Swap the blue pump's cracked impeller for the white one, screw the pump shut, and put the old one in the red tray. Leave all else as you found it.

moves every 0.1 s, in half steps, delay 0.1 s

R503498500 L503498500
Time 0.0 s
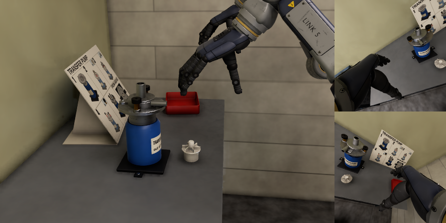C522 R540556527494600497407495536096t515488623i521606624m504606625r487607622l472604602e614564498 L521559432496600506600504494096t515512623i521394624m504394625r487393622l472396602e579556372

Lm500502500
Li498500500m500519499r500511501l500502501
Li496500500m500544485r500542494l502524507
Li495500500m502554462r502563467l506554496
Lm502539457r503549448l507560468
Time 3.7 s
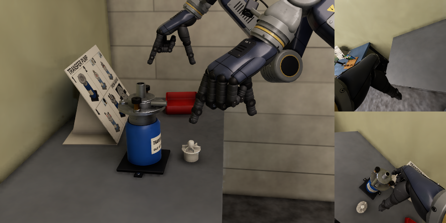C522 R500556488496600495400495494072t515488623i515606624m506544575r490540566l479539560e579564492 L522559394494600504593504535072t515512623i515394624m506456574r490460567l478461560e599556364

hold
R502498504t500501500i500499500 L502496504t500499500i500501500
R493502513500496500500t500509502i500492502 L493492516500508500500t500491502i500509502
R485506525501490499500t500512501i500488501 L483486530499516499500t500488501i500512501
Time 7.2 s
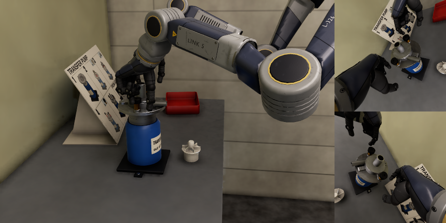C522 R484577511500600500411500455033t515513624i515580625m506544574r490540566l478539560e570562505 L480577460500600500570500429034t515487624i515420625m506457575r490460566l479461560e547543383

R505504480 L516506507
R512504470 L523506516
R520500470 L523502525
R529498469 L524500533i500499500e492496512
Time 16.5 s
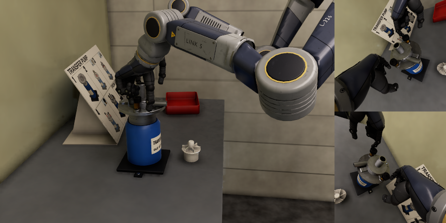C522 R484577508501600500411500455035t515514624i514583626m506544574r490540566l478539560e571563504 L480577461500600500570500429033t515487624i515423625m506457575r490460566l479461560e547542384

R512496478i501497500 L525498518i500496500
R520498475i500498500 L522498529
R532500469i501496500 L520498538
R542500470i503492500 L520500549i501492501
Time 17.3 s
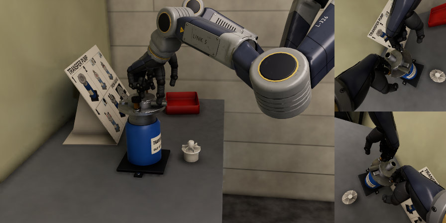C522 R494577502500600500410500456032t515513624i516576625m506544574r490540566l478539560e579567503 L485577472500600500570500429036t515487624i515415626m506457575r490460566l479461560e544543389

R492500520i499504500 L481498482i500504500
R482498525 L484496471
R474498531 L486498462i499503500e504492481
R466498531i498507500 L484500455i498508500
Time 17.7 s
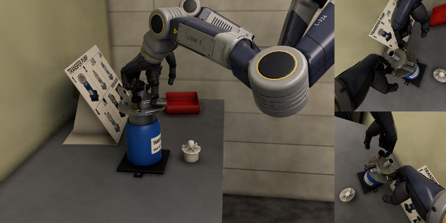C522 R492577505500600500411500455030t515514624i517573625m506544574r490540566l478539560e577566504 L482577469500600501569501428039t515487624i517411626m506457575r490460566l479461560e544543389

R464500518i497511501e470480497 L490500455i498514500
R470500502i498512501 L502500463i499518500
R487496496i500503500 L511500480i501514499
Ri501498500 L508498494i500501500
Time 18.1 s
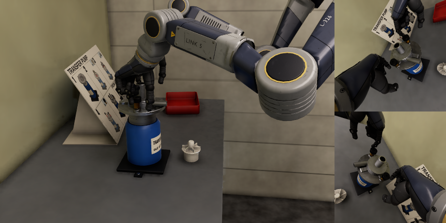C522 R484577508501600500411500455035t515514624i514583625m506544574r490540566l478539560e570562504 L480577460500600500570500429032t515487624i515424625m506457575r490460566l479461560e547543383

Li500496500
hold
Li500497500
hold
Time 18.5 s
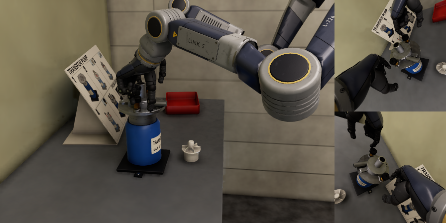C522 R484577509500600500410500456034t515513624i515581626m506544574r490540566l478539560e571562504 L480577461500600500570500429034t515487624i515420625m506457575r490460566l479461560e547543383

R501500496 L506498500
R502500489 L514498502
R507500481 L520498511
R516500474 L523498522
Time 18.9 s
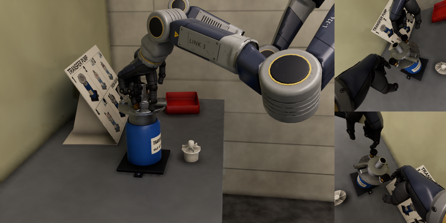C522 R485577507500600500410500456034t515513624i515581625m506544574r490540566l478539560e571563503 L482577461500600500570500429034t515487624i514420625m506457575r490460566l479461560e548543383

R527500471 L524498533
R539500468i502496500 L525498546
R543500477i503489500 L520500552i502491501
R538500495i502487500 L509500549i501486502
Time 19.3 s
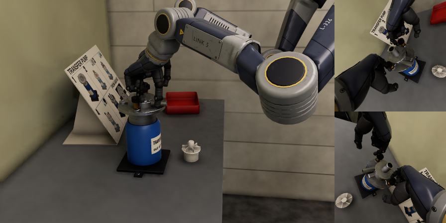C522 R490577500500600500410500456037t515513624i515587625m506544574r490540566l478539560e575565502 L485577466500600501571501429028t515487624i515431624m506457575r490460566l479461560e547544385

R523500508i501493500 L494502533i500485501
R509502511i500500501 L485502510i500497500
R498498517i500503500 L481498491i499502500
R489498523i499503500 L482496475e497490492
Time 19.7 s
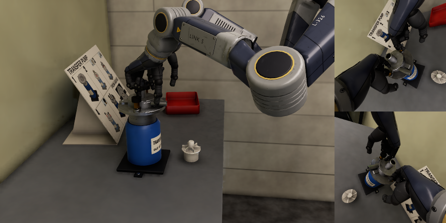C522 R494577503500600500410500456032t515514624i516578626m506544574r490540566l478539560e579567502 L483577472500600500570500429036t515487624i516417626m506457575r490460566l479461560e544543390

R480496528 L485498467e502492483
R468498534i498505500 L483500457i499504499
R461500527i497510500 L486500454i498511499
R464502510i497513500 L496500458i498517500
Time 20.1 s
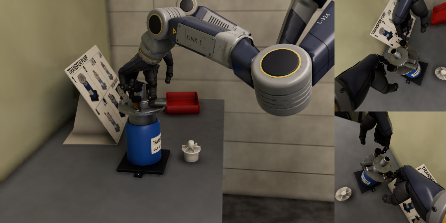C522 R488577509500600499410500456031t515514624i515575625m506544574r490540566l478539560e573564504 L479577465499600500570500429039t515487624i514409625m506457575r490460566l479461560e545542386

R477498495 L510500471i500517500
R494496486i501500500 L521498489i501506500
R507496481i501497500 L524498509i501498500
R518498478 L523498525i500496501
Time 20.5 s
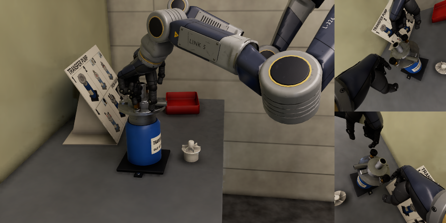C522 R485577506500600500410500456035t515513624i514583625m506544574r490540566l478539560e571563503 L482577461500600500570500429032t515487624i515424625m506457575r490460566l479461560e548544383

R527500474 L519498535
R537500469i503494501 L521498545i501495501
R543500475i504489501 L518500548i501489501
R538500492i503485501 L508502544i501484501
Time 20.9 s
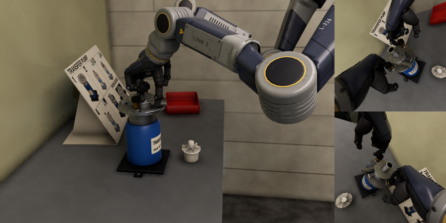C522 R491577500500600500410500456035t515513624i515584626m506544574r490540566l478539560e577566502 L486576468500600501570501429029t515487624i516429625m506457575r490460566l479461560e546544387

R524500506 L492502531i500484500
R510502512i499500500 L483500512i500496500e486486509
R499500518i499503500 L480498492i499502500
R488498524i499504500 L481498477i499504500
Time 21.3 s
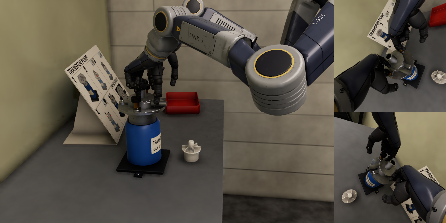C522 R493577503500600500410500456033t515514624i515578626m506544574r490540566l478539560e578567503 L483577472500600500570500429036t515487624i515417626m506457575r490460566l479461560e544542389

R478496526 L485498467i500503500
R468498531e467480500 L486498457i499505500
R461500527i497510500 L490500455i499511500
R464502510i497513500 L499502460i499511500
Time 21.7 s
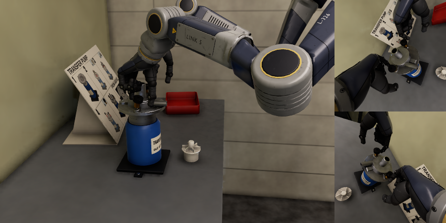C522 R488577509500600499410500455031t515514624i515575625m506544574r490540566l478539560e573564504 L480576464499600500570501429037t515487624i515414626m506457575r490460566l479461560e545542386

R474500495 L510502471i500510499
R490496488i500501500 L521498489i500501500
R507496481i501498500 L524496509i500498500
R519498477i501497500 L523498525i500497500
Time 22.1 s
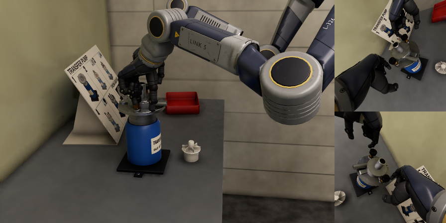C522 R484577507500600500410500455035t515513624i514583625m506544574r490540566l478539560e570562503 L482577460500600500570500429033t515487624i515422625m506457575r490460566l479461560e548544383

R527500474 L521500536i500498500
R536500473 L515500542e485494519
R542502476i503494501 L513500545i501495501
R541502492i503491501 L510502548i501490501
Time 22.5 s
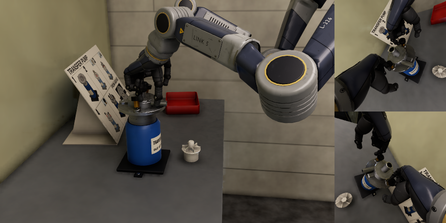C522 R489577501500600500410500456036t515513624i514585625m506544574r490540566l478539560e575565502 L485576467500600501571501429031t515487624i515427625m506457575r490460566l479461560e547544385

R527500506i501497500 L492500531i500491501
R513500515 L485500513i500499500
R501498520i499501500 L481498493
R488498524 L481498477
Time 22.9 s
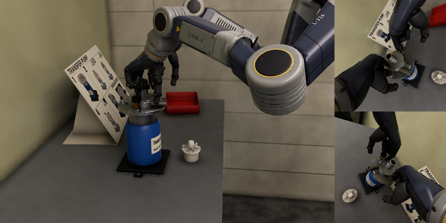C522 R494577503500600500410500456033t515513624i516579625m506544574r490540566l478539560e579567503 L483577472500600500570500429034t515487624i515419626m506457575r490460566l479461560e544542390

R475498526 L485498464
R467498526i500501500 L489500459
R464500521 L493502455i499505500
R464502510i499506500 L499504458i499510500
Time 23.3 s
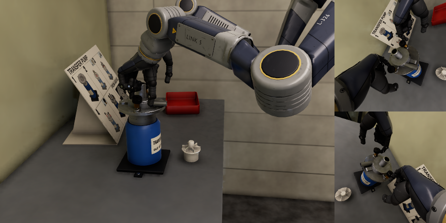C522 R487577509500600499410500455033t515514624i515579626m506544574r490540566l478539560e573564504 L480576464499600500570501429037t515487624i515414626m506457575r490460566l479461560e546543386

R477498501 L505502472i500509499
R494496500 Li500502500
L506496500i500499500
Ri500499500 Li500498500
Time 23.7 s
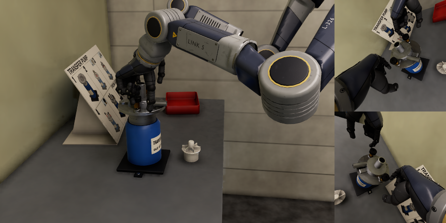C522 R484577509500600500410500455034t515514624i515581626m506544574r490540566l478539560e570562504 L480577460500600500570500429033t515487624i515421625m506457575r490460566l479461560e547544384

hold
Li500499500
R500500497500502500500t500504500i500496500 L497500503500504500500t500496500i500504500e492490500
R491500489500516500500t500505500i500495500 L479500516500516500500t500495500i500505500
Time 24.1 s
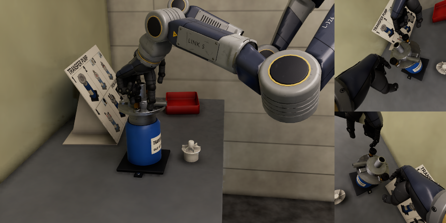C522 R484577509500600500410500456032t515514624i515579626m506544574r490540566l478539560e570562504 L480577461500600500569500428033t515486624i515421625m506457575r490460566l479461560e547543384

R484502479500530500500t500505500i500495500 L461502532500530500500t500495500i500505500
R486502474500536500500t500504500i500495500 L469500548500536500500t500496500i500505500
R491500472501538501500t500504500i500495500e513498471 L490498554500536500500t500496500i500504500
R496498475501538501500t500504500i500494500 L510498542501538501500t500496500i500505500
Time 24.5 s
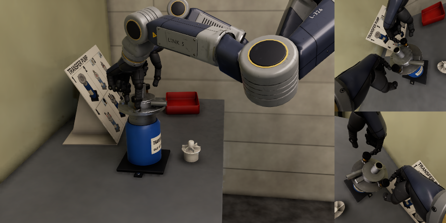C522 R481577503500600500402500480023t515520624i515573626m506544574r490540566l478539560e573562499 L473577470501600500549499413024t515480625i515427625m506457575r490460566l479461560e539538393

R502496480500534500500t500504500i500494500 L521498525501534501500t500496500i500504500
R504498490500520500500t500504500i500494500 L517498511501520501500t500495500i500504500
Rt500504500i500494500 Lt500495500i500505500
Rt500504500i500494500 L501500501500502500500t500495500
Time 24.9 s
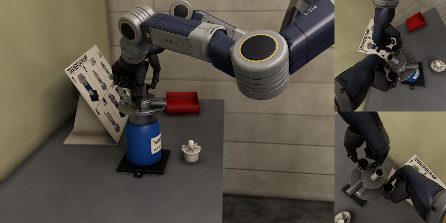C522 R481577500500600500400500496016t516524624i515566626m506544574r490540566l478539560e574562497 L476577473500600501534501406017t515476625i515431625m506457575r490460566l479461560e538537395

R501500501500500500500t499504500i500494500 L501500501t499500500i500505500
Rt500505499i501493498m500500499l501500499 Li500505500
R501500501500496500500t501512497i502488496m500500497r500500497l501500497 L503500500500494500500t500496499i500502499m500500499
R503500500500476500500t502518495i503483494 L503498500500474500500t501487497i501507497m500500498r500500499l500500498
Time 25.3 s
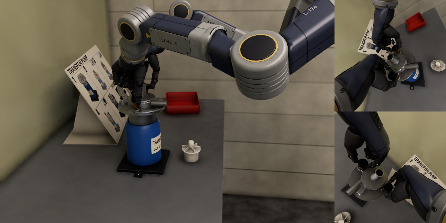C522 R480577500500600500400500495013t515525625i516563626m506544573r490540565l479539559e574562497 L476577473500600501535501406015t515476625i515436626m506457575r490460566l479461560e538537395

R503498500500452500500i502484494m500500497r500500497l501500497 L503498500499452501500t502481495i502513495m500500497r500500497l500500497
R503496500500430500500t501519495i502482494m500500497r500500497l501500497 L503496500500432500500t502481495i502516495m500500497e507504487
R503494500499418501500m500500497r500500497 L501494501500418500500m500500497r500500497l501500497
R501492501499414501500i503483494m500500497r500500497l500500498 L501494501500414500500m500500497r500500497
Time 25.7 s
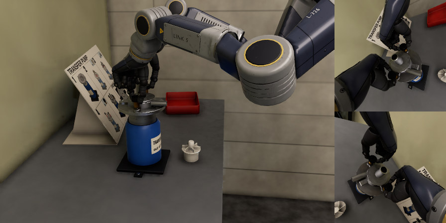C522 R480577500500600500414500449012t515526624i515563626m506544569r491540561l480539555e568560502 L476577473500600500575500433012t515472624i515435625m506456571r490460563l479461557e540539393

R503494503499416501500m500500497r500500497l500500498 L503496503500416500500t502483495m500500497l501499498
R503494503497426500500 L501496501500424500500m500500497r500500497l500500498
R503496500499440499500m500500497r499501498l500501498 L501496501500438500500e486496539
R503496500500464500500 L501496501499464501500m500500497r500499497l500500498
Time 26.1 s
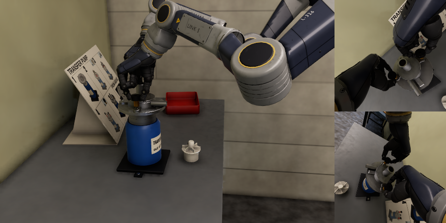C522 R481576500500600500454500411012t515526624i515563625m506544566r490540558l479540553e558552509 L476576473500600501599500483012t515472624i515436625m506456567r491460559l479461554e539540399

Rm500500497
Rm500501498r500501499l500501499 Lm500500497l500499498
Lr499499499
R503496500 L503496500
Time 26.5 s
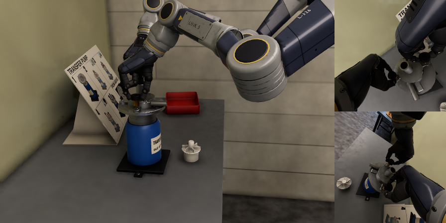C522 R481576500500600500459500409013t515526624i515563625m506545563r490541557l478541552e557552510 L476576473499600500599501489012t515472624i515436625m506456564r491459557l479460552e538540400

R503484500r500502499l500501499 L503484500m500499499r499499499l500499499
R503470500 L501470499
R504464501e488484492 L503462500500502500500
R509466505500504500500 L507462496500506500500r500498499l500499500
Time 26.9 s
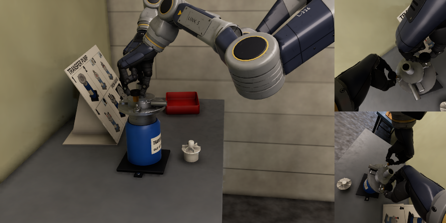C522 R481571500500600500458500409013t515526624i515563625m506545563r490543556l478542551e556550509 L476571473499600500599501488012t515472624i515436625m506455563r490458556l478459551e537538400

R525480520500508500500 L511482483501510499500
R541500538501512501500 L517506467501514499500
R552528549501516501500 L526536455501522499500
R558552552501520501500 L530558448503528500500e553540435
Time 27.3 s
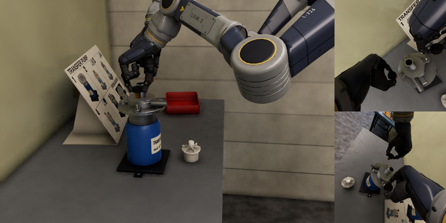C522 R488571508499600501450500413013t515526624i515563625m506545563r490543556l478542551e561556509 L479572467500600501597500476012t515472624i515436625m506455563r490457556l478458551e542541393

R552570546501522501500 L529574445504532501500e563544436
R544582538501522501500 L528582450504534501500e568544446
R535590530501522501500 L526588455503534500500e565538457
R526594525503522503500 L523590458503534500500e558530467
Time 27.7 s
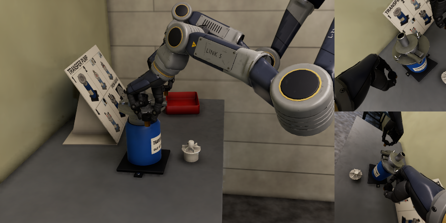C522 R498589516498600502436500423013t515526624i515563625m506545563r490543556l478542551e576568511 L485590455500600503588502453012t515472624i515436625m506455563r490457556l478458551e556551380

R520598519503522503500 L520594461503534500500e550522476
R517598514503520503500 L517594467503534500500e538516483
R513598510501520501500 L513596474504534501500e522512494
R509596505501520501500 L511594480504532501500e510510504
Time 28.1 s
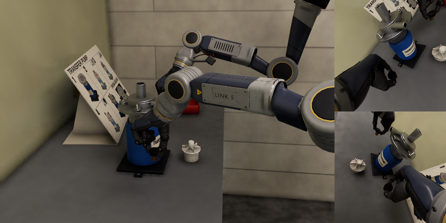C522 R501608520497600504426501432013t515526624i515563625m506545563r490543556l478542551e587573511 L488608449501600506575503434012t515472624i515436625m506455563r490457556l478458551e564554376

R504582504503518503500 L508578488501526501500e500510511
R504564501503514503500 L504560496501520501500e495510517
R504546501 L504544498
R503530500499502501500 L503528500
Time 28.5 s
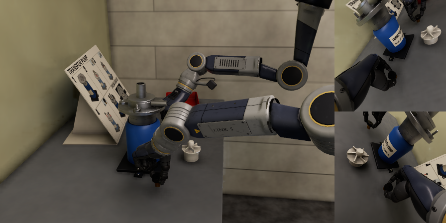C522 R502625520497600505419501442013t515526624i515563625m506545563r490543556l478542551e595575512 L489625447502600507563504422012t515472624i515436625m506455563r490457556l478458551e565556378

R501514501 L501514501
hold
R503500500
hold
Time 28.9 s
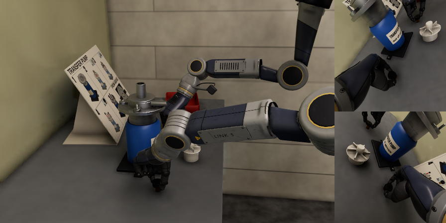C522 R502628520497600505418500442013t515526624i515563625m506545563r490543556l478542551e596575512 L489628447502600507563505422012t515472624i515436625m506455563r490457556l478458551e565558380

Rt502514496i502487496 Lt502487497i502512497
Rt501505499i501496499 L503498500t501496499i501504499
Rt500499500i500501500 Lt500501500i500499500
R501498499t500498500i500502500 Lt500502500i500498500
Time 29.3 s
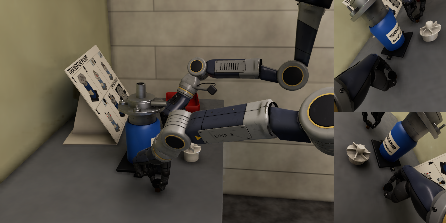C522 R502628520497600505418500442014t515526624i516564626m506545563r490543556l478542551e596575512 L489627447502600507563505422013t515473624i515434625m506455563r490457556l478458551e565558380

Rt500497500i500503500 L501496501t500503500i500497500
R501492501t500496500i500504500 L501492501t500504500i500497500
R501486501t500490500i500512500m500498503r500498504l500498504 L503484500t500509500i500491500m500501505r500502504l501502503
R501476501t500493500m500499506r500499504l500499503 L503476500m500502507l500501503
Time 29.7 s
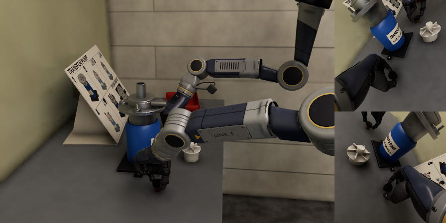C522 R502626520497600505418500442023t515520625i515570626m506545564r490542557l478541551e596576512 L489626447502600507563505422021t515478624i515429625m506456564r490457557l478459552e565557379

R501470499t500496500m500500506r500498507l501498506 L501472501m500501507r500502507l500501504
R501472499m500500506l501500503 L500472500i500498500m500500506r500501504
R501478501m500500505r500500503l500500503 L501478499r500500504l501502504
R501488501t500501500m500499504r500500502l500500502 L503486500r500500502
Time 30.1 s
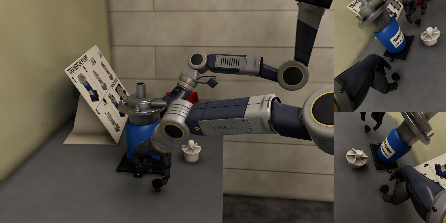C522 R502621520496600505418500442030t515516624i516577626m506544571r490540563l479540556e596575512 L489621447502600507563505422029t515483624i515423625m506457572r490459563l478460555e565556378

Rr500500502 Lm500500501r500500502l501501503
Rm500500501 Lr500500502
Rr500500501l500500501
Ll500500501
Rr500500501 Lt500503501i501495501m500500505r500501500
Rl501499501 Lt500512501i503486501m499496522
